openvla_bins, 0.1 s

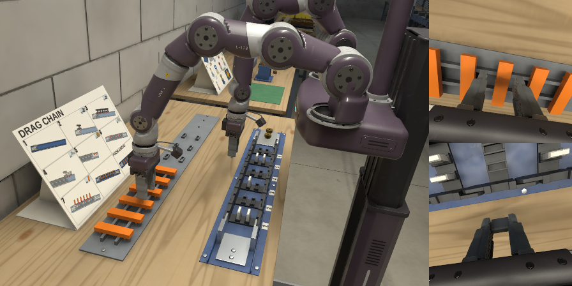R 65 28 1268, -8 90 44, -25 41 -88, 27. L -196 135 1029, -6 90 44, -25 41 -88, 42. Base. Camera 656, 7 -90 -44

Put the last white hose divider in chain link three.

137 136 114 128 128 128 1 123 129 129 128 128 128 114 128 128 128
